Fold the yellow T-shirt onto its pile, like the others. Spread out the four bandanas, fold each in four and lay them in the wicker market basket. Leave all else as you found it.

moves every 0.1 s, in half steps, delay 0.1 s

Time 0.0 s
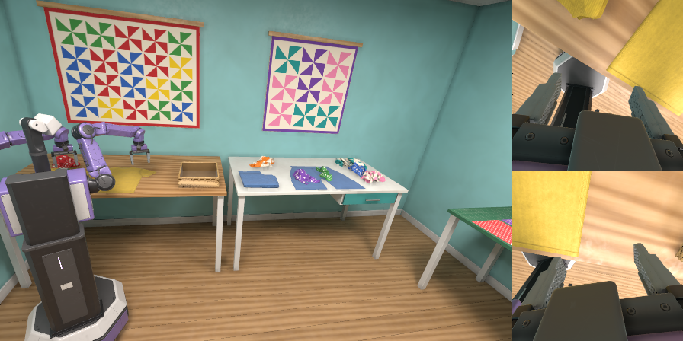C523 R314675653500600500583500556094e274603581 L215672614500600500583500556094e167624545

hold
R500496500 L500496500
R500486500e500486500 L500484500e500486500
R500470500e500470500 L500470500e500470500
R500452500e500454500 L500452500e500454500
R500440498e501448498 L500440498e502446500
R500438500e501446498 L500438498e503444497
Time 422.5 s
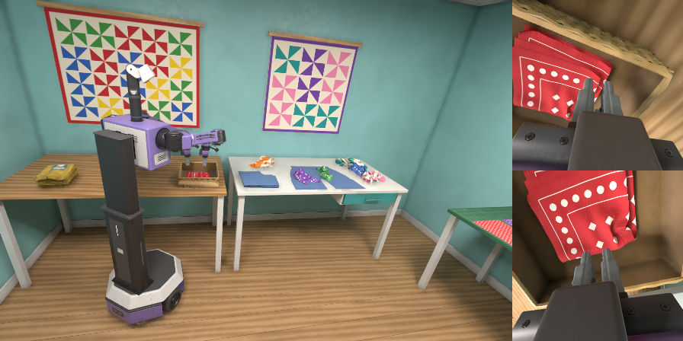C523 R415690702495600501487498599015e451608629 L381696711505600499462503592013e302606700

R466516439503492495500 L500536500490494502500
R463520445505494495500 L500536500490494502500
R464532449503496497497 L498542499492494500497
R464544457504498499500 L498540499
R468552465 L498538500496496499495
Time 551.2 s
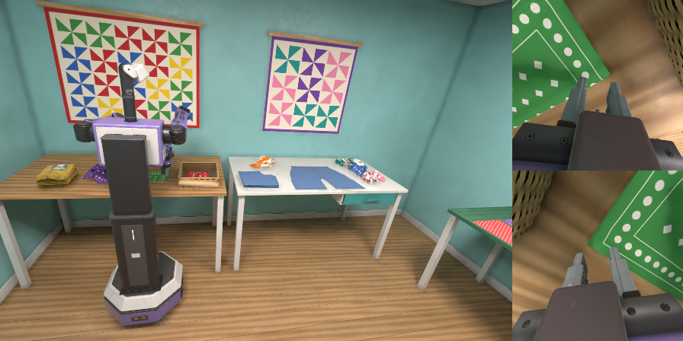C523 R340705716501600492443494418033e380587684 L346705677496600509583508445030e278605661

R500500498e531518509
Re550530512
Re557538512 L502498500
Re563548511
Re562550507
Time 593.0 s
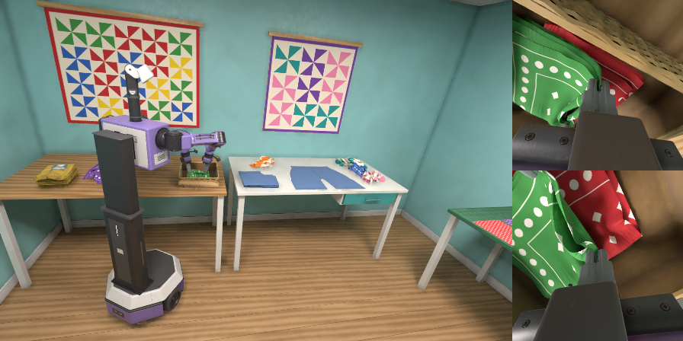C523 R418704706484598507520497598004e450611631 L386704700517598505451504587004e302612697

R496516540502512491500 L493518539495486505500
R496516540502512491500 L493516539495486505500
R494516534500510494500 L492514535495488505500
R495512530500508494500 L493512531497490505500
R498508523500508494500 L493510522497492505500
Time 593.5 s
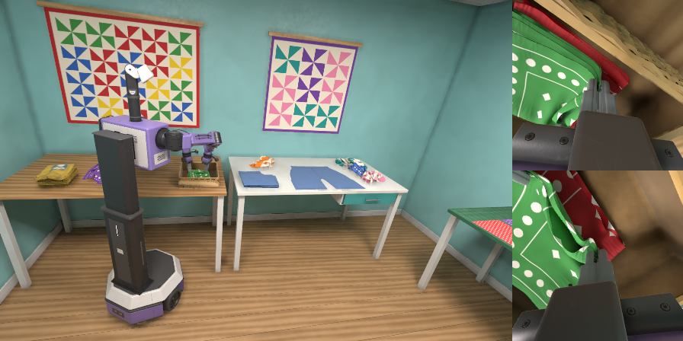C523 R416708715490599508528495596004e441615639 L385708709512599502443505582004e304616696

R498506517 L496506517
hold
R501502504
hold
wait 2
R501492498499498502500 L498492499502502500500
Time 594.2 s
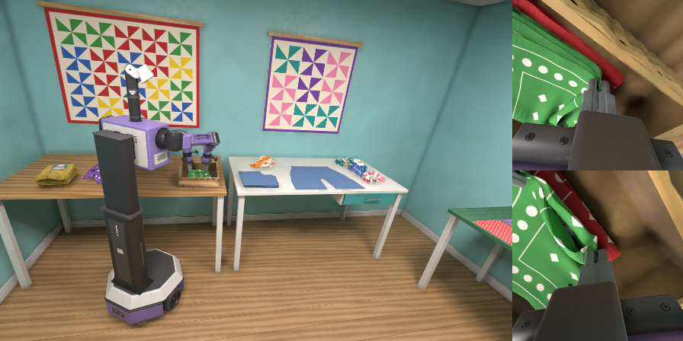C523 R416709717492599508530495595004e439616640 L385709711511599502441505580004e305617696

R501484496497494503500 L499484496501504498500
R500472494496488507500 L499472494505508497500
R498464492494482510500 L498464492505512495500
R498450492493476512500 L498452492508516492500
R496440493491472515500 L499442494508520492500
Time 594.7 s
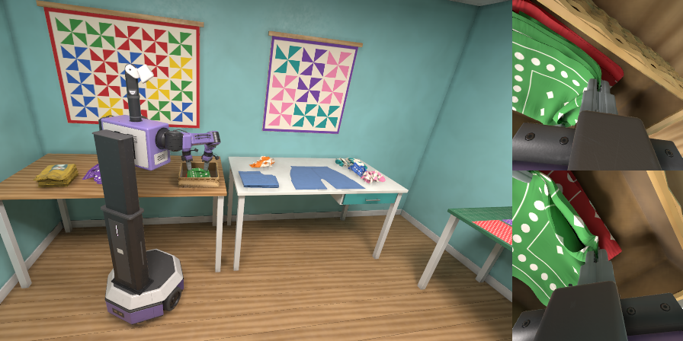C523 R416704716487599504523499597004e440615640 L385704710514599504445504584004e302614697

R497434495493468514500 L499436496508524492500
R498434499497466511500 L498434500506530492500
R499434504500466508500 L499434504504532493500
R498434507502468508500 L500434506505532495500
R497436511502466510500 L499436511505532495500
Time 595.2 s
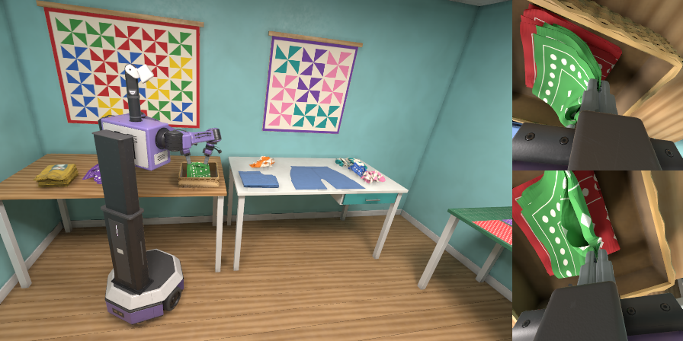C523 R416690716478597497499503600004e441609639 L384690710522597506464502593004e295606699

R497436513504466509500 L497438513507534494500
R497438521506466509500 L497440519509534496500
R495442528510466508500 L494442526512534497500
R493448537512468507500 L492448535514532498500
R490456544514470505500 L490454544515530500500
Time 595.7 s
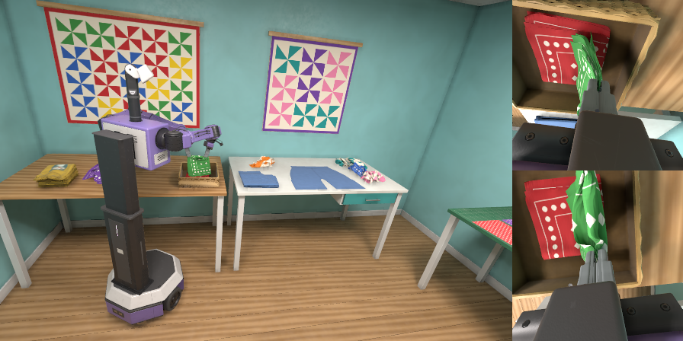C523 R415675721472596496471496596004e438604642 L383676715527596507491495599004e289598700

R490464544514474505500 L491464546513526501500
R491474539511478503500 L492472541511520501500
R494480533509484504500 L494480533508516500500
R494488524507488502500 L496486524506512500500
R498492515 L497492513
